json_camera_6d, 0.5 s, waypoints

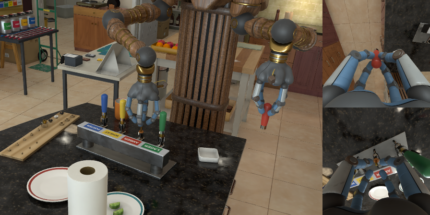R -83 54 1574, -8 91 40, -15 38 -91, 34, tips 0 -27 179, 27 0 179, 0 27 179, -27 0 179. L 384 5 1324, -8 91 40, -92 9 -38, 22, tips 0 21 178, 21 1 179, 0 -20 178, -21 0 178. Base. Camera 860, 8 -91 -40
{"right": {"position": [-0.083, 0.054, 1.574], "rotation": [0.986, 0.132, -0.105, -0.148, 0.384, -0.912], "gripper": 0.034, "thumb": [0.000, -0.027, 0.179], "index": [0.027, 0.000, 0.179], "middle": [0.000, 0.027, 0.179], "ring": [-0.027, 0.000, 0.179]}, "left": {"position": [0.384, 0.005, 1.324], "rotation": [0.384, 0.397, -0.834, -0.920, 0.085, -0.383], "gripper": 0.022, "thumb": [0.000, 0.021, 0.178], "index": [0.021, 0.001, 0.179], "middle": [0.000, -0.020, 0.178], "ring": [-0.021, 0.000, 0.178]}, "base": [0.000, 0.000, 0.000]}

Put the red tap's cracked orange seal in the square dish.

{"right": {"position": [-0.086, 0.098, 1.594], "rotation": [0.986, 0.131, -0.105, -0.148, 0.384, -0.911], "gripper": 0.035, "thumb": [0.000, -0.027, 0.179], "index": [0.028, 0.000, 0.179], "middle": [0.000, 0.028, 0.179], "ring": [-0.027, 0.000, 0.179]}, "left": {"position": [0.384, 0.005, 1.324], "rotation": [0.384, 0.396, -0.834, -0.920, 0.085, -0.383], "gripper": 0.007, "thumb": [-0.002, 0.008, 0.171], "index": [0.006, 0.000, 0.171], "middle": [0.000, 0.000, 0.166], "ring": [-0.008, 0.000, 0.172]}, "base": [0.000, 0.000, 0.000]}
